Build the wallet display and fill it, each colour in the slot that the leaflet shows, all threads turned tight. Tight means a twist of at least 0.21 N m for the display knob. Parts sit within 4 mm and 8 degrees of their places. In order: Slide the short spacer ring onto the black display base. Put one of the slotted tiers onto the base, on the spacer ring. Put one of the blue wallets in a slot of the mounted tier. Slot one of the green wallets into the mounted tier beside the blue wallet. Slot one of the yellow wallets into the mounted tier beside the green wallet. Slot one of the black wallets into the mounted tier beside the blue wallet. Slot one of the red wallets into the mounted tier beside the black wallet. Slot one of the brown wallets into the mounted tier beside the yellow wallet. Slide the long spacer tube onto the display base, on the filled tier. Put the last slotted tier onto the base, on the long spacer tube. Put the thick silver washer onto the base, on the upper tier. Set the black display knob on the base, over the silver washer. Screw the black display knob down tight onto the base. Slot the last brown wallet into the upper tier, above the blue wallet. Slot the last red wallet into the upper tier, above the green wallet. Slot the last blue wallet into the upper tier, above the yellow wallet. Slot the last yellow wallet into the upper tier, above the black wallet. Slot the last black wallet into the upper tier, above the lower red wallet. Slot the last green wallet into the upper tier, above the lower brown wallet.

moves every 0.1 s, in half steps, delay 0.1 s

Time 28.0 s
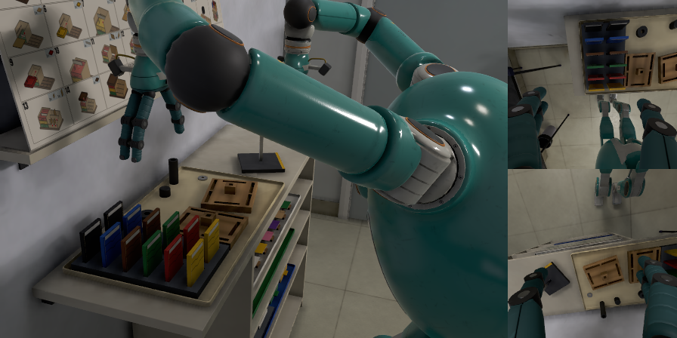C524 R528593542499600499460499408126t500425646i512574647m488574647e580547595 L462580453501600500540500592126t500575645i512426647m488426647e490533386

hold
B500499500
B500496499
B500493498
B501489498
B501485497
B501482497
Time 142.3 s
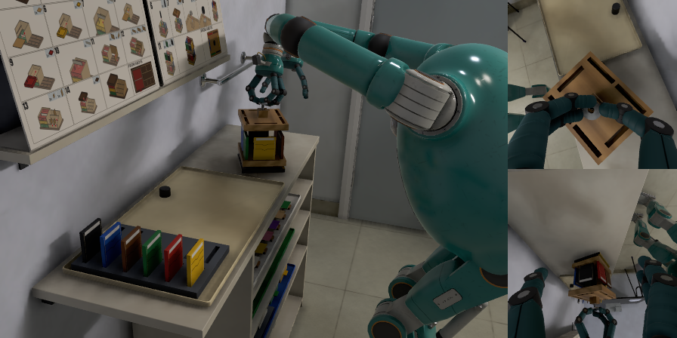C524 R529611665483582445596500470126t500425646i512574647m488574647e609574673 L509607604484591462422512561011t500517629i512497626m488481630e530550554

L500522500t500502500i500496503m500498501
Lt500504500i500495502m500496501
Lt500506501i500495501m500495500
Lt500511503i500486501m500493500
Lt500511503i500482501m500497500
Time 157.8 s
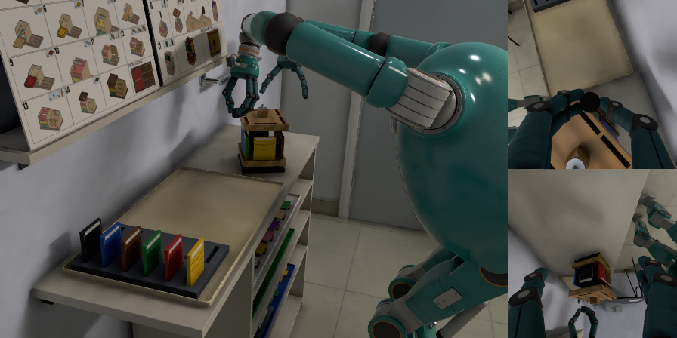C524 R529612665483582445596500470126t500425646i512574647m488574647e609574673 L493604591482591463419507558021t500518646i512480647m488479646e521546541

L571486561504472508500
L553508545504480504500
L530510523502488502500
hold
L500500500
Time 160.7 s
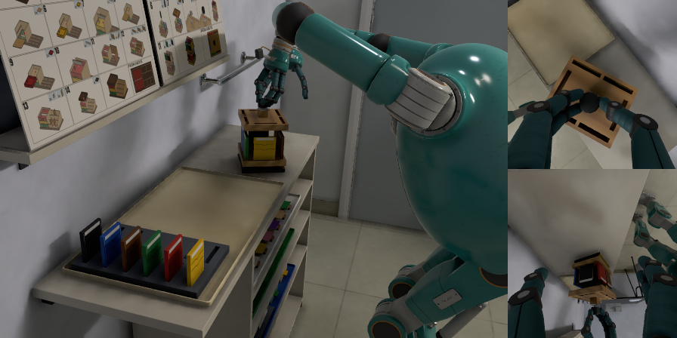C524 R529612665483582445596500470126t500425646i512574647m488574647e609574673 L510603606467593481453502588020t500517645i512480647m488479646e525540544

L502498494500608486500
L500498494498608486500
L498498494496608486500
L498498496492608488500
L496498496490608490500e484520476
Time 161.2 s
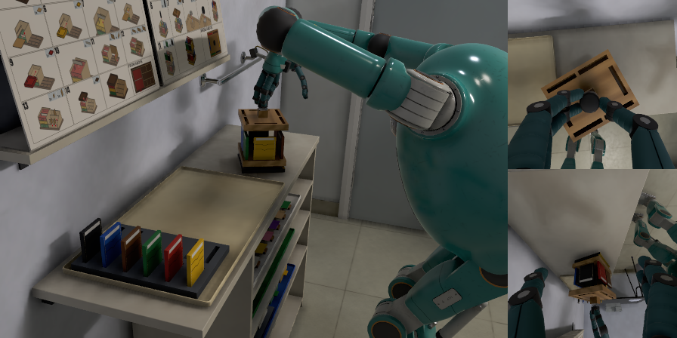C524 R529612665483582445596500470126t500425646i512574647m488574647e609574673 L511603606475596510542502591020t500517645i512480647m488479646e515543525

L496498496490606492500
L494500498488608496500
L494500500488608498500
L494500500486608500500
L496500502486608504500
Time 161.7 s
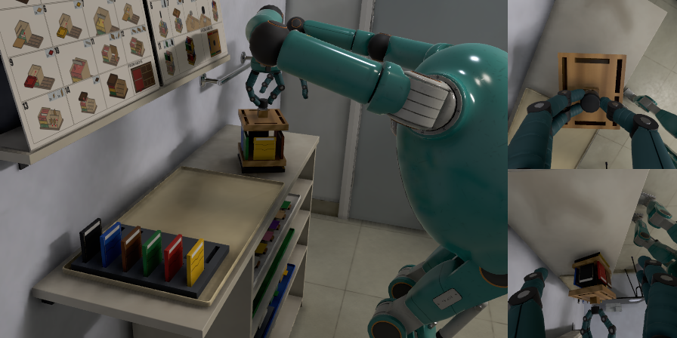C524 R529612665483582445595500470126t500425646i512574647m488574647e609574673 L511603605499599514600501502020t500518645i512482646m488480646e512549523

L496500502488608506500
L496500502490608508500e509500530
L498502502490604512500t500487495i500511496m500505498
L498502502494580510500t500495498i500504499m500502499
L498502502498552504500t500501500i500499500m500499500
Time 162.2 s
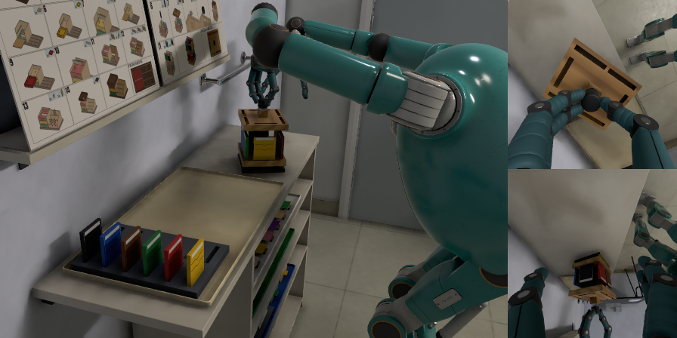C524 R529612665483582445596500470126t500425646i512574647m488574647e609574673 L510603605502600502555500417020t500518645i512482646m488481646e514552530

L498502502498528502500t500501500i500498500m500497500
Lt500502499i500496500m500496500
Lt500503499i500495500m500495500
Lt500505500
L500500500500496500500m500498501
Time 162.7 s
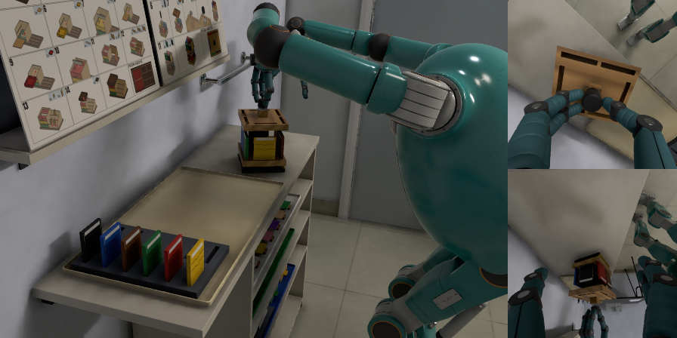C524 R529612665483582445596500470126t500425646i512574647m488574647e609574673 L510603605500600500533500406028t500523645i512478646m488477646e514552531

L500500500500482500500i500498501
L502500500500462500500
L502500500500432500500
L500500500500404500500
L500500500500392498500
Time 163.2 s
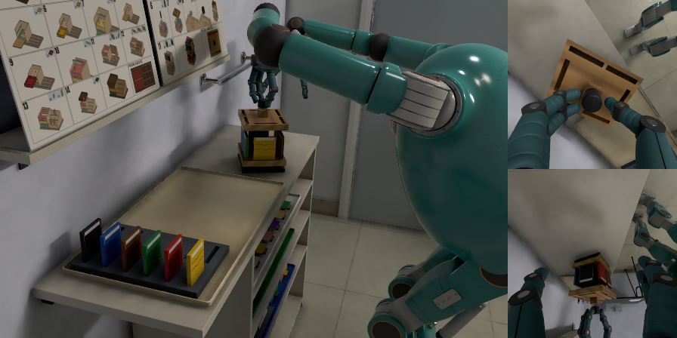C524 R529612665483582445596500470126t500425646i512574647m488574647e609574673 L510603605500600500559500420034t500526645i512475647m488475647e514552531

L500500502500390498500e504486498
L500500502500390500500
L502500502500390500500
L500504500500390500500
L500498502500390500500
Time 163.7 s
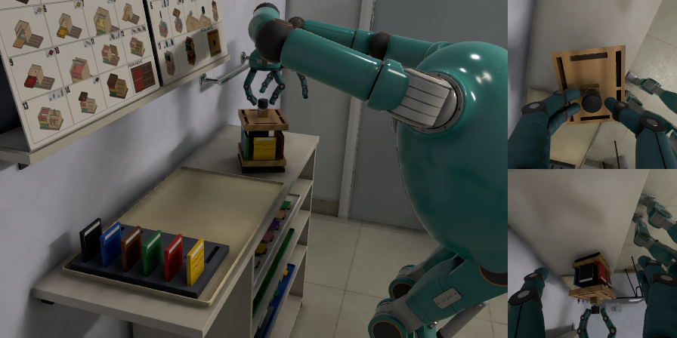C524 R529612665483582445595500470126t500425646i512574647m488574647e609574673 L510604605500600500600500510035t500526645i512475647m488475647e515549531

L500500500500390500500e506484502
L500502502500390500500
L498500500500390500500
L498498502502390500500
L500502500500390500500e508482502
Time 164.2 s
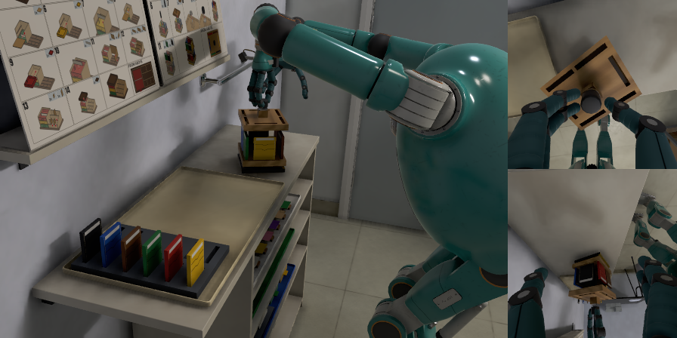C524 R529611665483582445596500470126t500425646i512574647m488574647e609574673 L510603606500600500543500590035t500526645i512475647m488475647e516545532

L500500500500390500500
L500498500500390500500
L498500498500390498500
L498500500500390498500
L498502500500390500500
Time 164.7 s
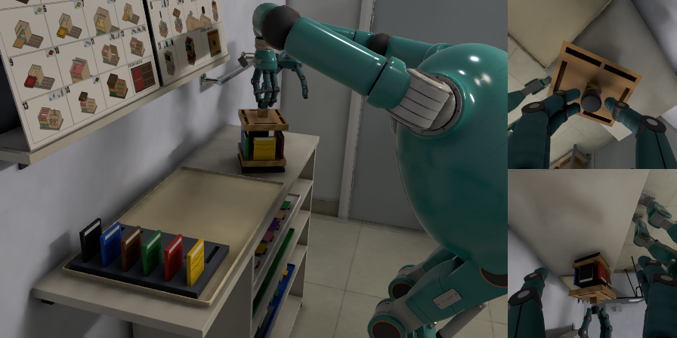C524 R529612665483582445596500470126t500425646i512574647m488574647e609574673 L510603605500600500444500583035t500526645i512475647m488475647e518542532

L500500500500390500500e510480500
L500500498500390500500
L500500498500390500500
L502500500500392500500
L502500500500390500500e514478504
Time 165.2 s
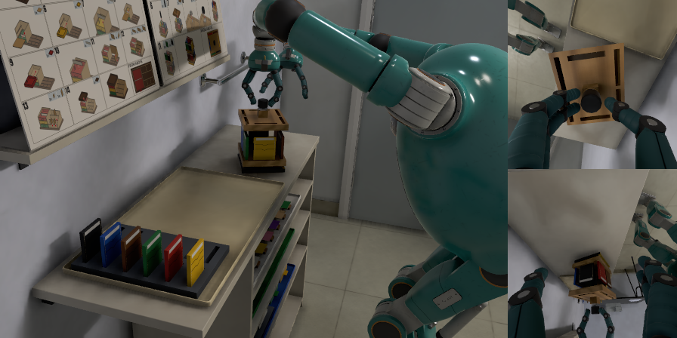C524 R529612665483582445596500470126t500425646i512574647m488574647e609574673 L509604605500600500400500493035t500526645i512475647m488475647e520537532

L500500498500394500500t500496500i500505500m500504500
L500500498500418498500t500495500i500506500m500505500
L500500500500448498500t500495500i500506500m500505500
L500500500500474500500t500495500i500506500m500505500
Lt500501500i500501500m500505500
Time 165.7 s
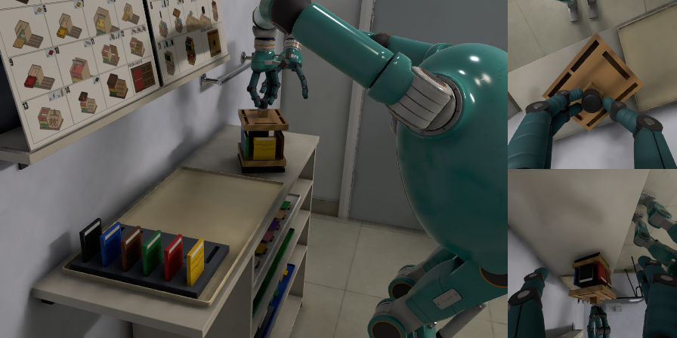C524 R529612665483582445596500470126t500425646i512574647m488574647e609574673 L509604605500600500434500425027t500523646i512479647m488479647e523533533

Lt500501500m500505500
Lt500495498i500504498m500502499
L500500498500504500500t500489497i500508497m500505498
L498500498500518500500t500490497i500507498m500504498
L500500500500538500500t500490497i500508498m500506498
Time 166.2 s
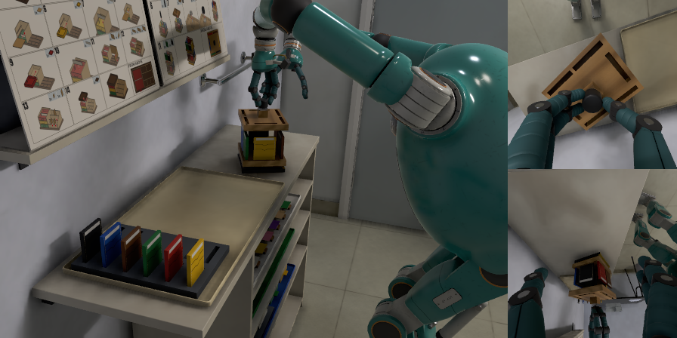C524 R529612665483582445596500470126t500425646i512574647m488574647e609574673 L510604605500600500439500421023t500521645i512481647m488482647e523533533

L500500500500568500500t500490496i500509497m500507497
L498500502500596500500t500489496i500510497m500508497
L498500502500608500500
L500500502500610500500t500488496i500511497m500509497
L500500502500610502500t500486495i500512496m500510497e494512498
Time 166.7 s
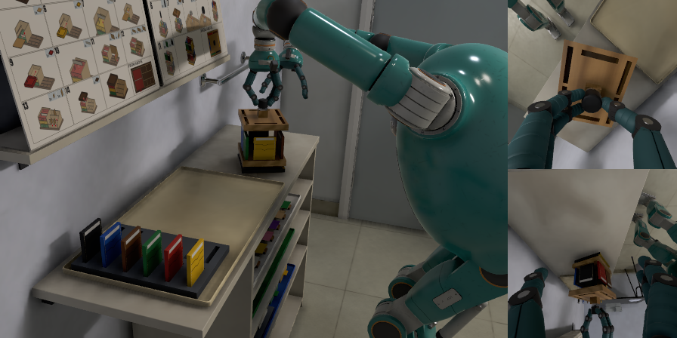C524 R529612665483582445596500470126t500425646i512574647m488574647e609574673 L509604605500600500405500468022t500520645i512481647m488482646e520537532

L498500502500610502500t500485494i500513495m500511496
L500498502500610500500i500514495
L500500502500610500500
L500500502502610500500
L500498500500610500500e494512500
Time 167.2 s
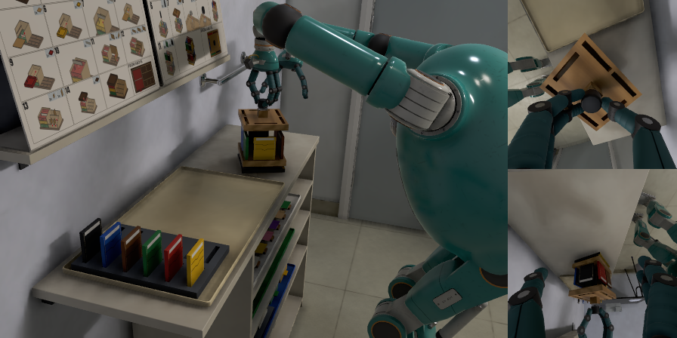C524 R529611665483582445596500470126t500425646i512574647m488574647e609574673 L510604605500600499431500573021t500520645i512481647m488482646e518541532

L500500500500610500500
L500500502500610500500
L500498500500610500500
L500498500502612500500e496506500
L500500500502612500500
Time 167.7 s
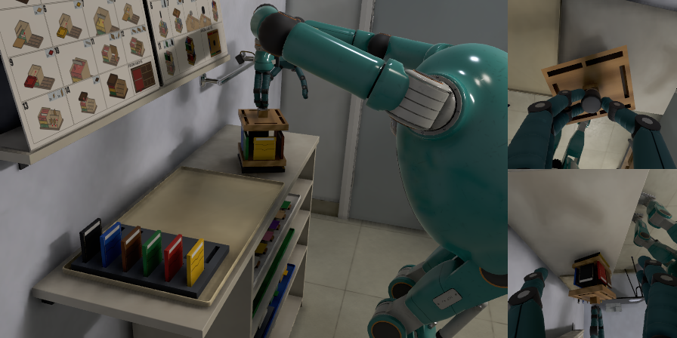C524 R529612665483582445595500470126t500425646i512574647m488574647e609574673 L510604605500600499527500596021t500520645i512482647m488482646e516546532

L500498500500610502500
L500498500500610502500
L500500502500610500500
L498500500500610500500
L500498500500610500500
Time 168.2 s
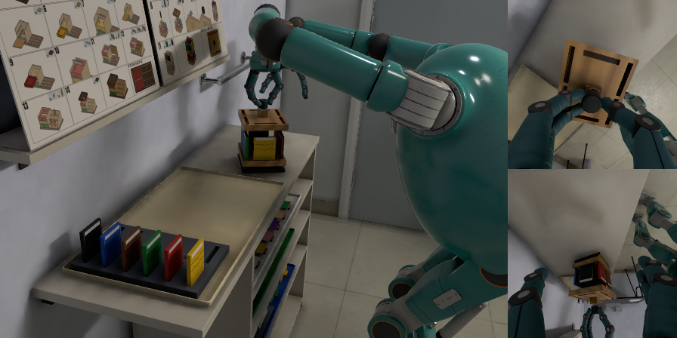C524 R529612665483582445596500470126t500425646i512574647m488574647e609574673 L510604605500600500597500525021t500520645i512482647m488482646e515549531

L500498500500610500500
L500500500500610500500e498506500
L500498500500612500500
L498498500500606500500t500489496i500510497m500508497
L498500500500582500500t500496499i500503499m500503499
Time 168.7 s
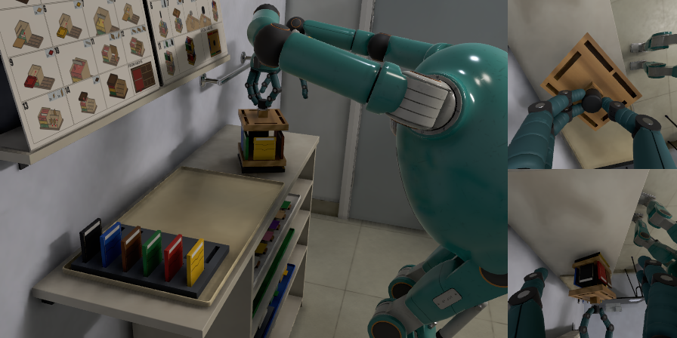C524 R529611665483582445596500470126t500425646i512574647m488574647e609574673 L510604605500600500571500429021t500520645i512482647m488482646e514551531

L500498500500554500500t500501500i500499500m500499500
L500498500500526500500t500502500i500498500m500498500
L500500500500508500500t500503500i500497500m500497500
Lt500503500i500496500m500496500
hold
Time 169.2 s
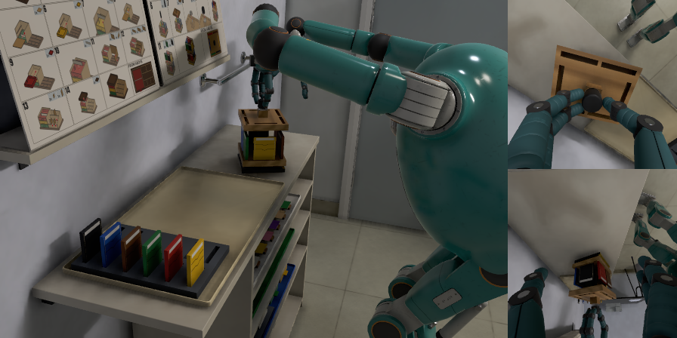C524 R529612665483582445596500470126t500425646i512574647m488574647e609574673 L510604605500600500533500406027t500523645i512479647m488480646e514553531

Li500497500m500496500
L500500500500492500500
L500500500500476500500
L500500500500450500500
L502500500500418500500e502488498
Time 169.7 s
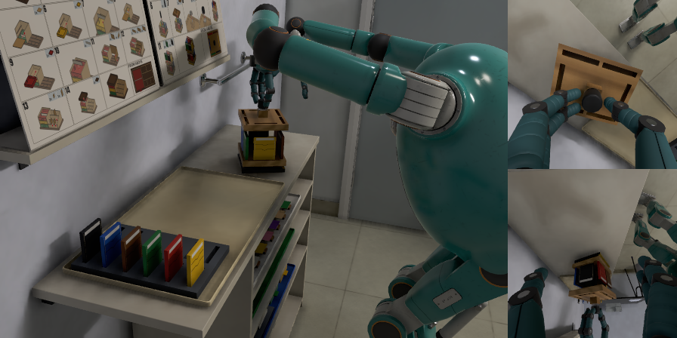C524 R529612665483582445596500470126t500425646i512574647m488574647e609574673 L510604605500600500541500409033t500525645i512476647m488475646e514553531

L502500502500398500500
L500500502500392500500t500501500
L500500500500390500500
L500498502500390500500
L500500502500390500500e506484498
